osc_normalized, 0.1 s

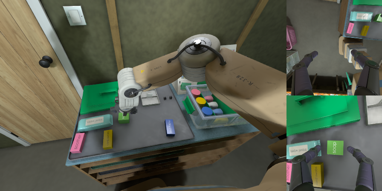R 484 -41 84, 44 8 -90, -24 -95 -20, 71, tips 0 -44 146, 0 43 147. L 368 351 384, 0 0 -100, 0 -100 0, 91, tips 0 54 146, 0 -53 147. Base. Head -18 46. Camera 97 -23 600, 66 -22 -72, -31 -95 0

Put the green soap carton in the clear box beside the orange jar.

[0.001, 0.010, -0.002, 0.000, 0.000, 0.000, -0.13, 0.000, 0.000, 0.000, 0.000, 0.000, 0.000, 0.000, 0.000, 0.000, 0.000, 0.000, 0.000, -0.45, 0.000, 0.000, 0.000, 0.000, 0.000, 0.000, 0.000, 0.000, 0.000, 0.000, 0.000]
